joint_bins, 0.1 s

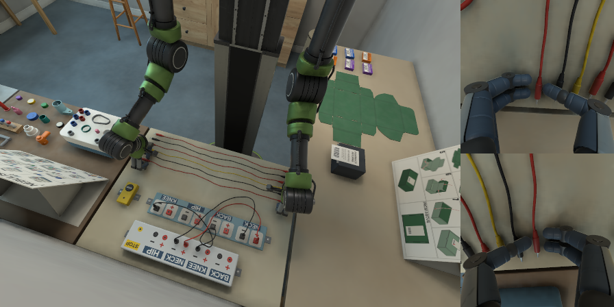R joints 14 -3 71 -9 -108 -13, 323 -298 -1, -1 0 -100, 100 -1 -1, 16, tips 0 -17 128, 12 16 130, -12 16 130. L joints 12 -2 71 -9 -108 -13, 330 291 -2, 0 0 -100, -100 2 0, 16, tips 0 16 127, 12 -16 130, -12 -17 130. Torso joints 814. Base. Camera 664 124 810, -52 -10 -85, -28 96 6

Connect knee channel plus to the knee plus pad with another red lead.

128 128 128 128 128 128 19 128 128 128 128 128 128 128 128 128 128 128 128 128 128 128 20 128 128 128 128 128 128 128 128 128 128 128 128 128
